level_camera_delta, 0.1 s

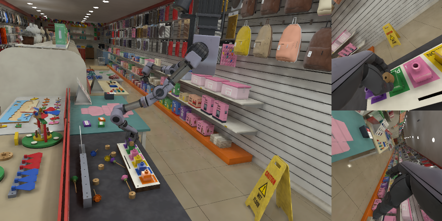R -162 417 2397, 41 82 40, -51 -16 85, 96, tips 15 -12 123, 26 105 124, 5 106 125, -16 106 122, -40 102 103. L -178 653 1364, 0 100 0, -86 0 -51, 26, tips 14 -26 124, 22 -66 125, 5 -67 125, -12 -43 56, -28 -40 51. Base. Camera 745, 2 28 96, 100 -8 0

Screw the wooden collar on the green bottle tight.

R500500500 L500500500500482500499t500500499i500499500m500499500r500500500l500500500
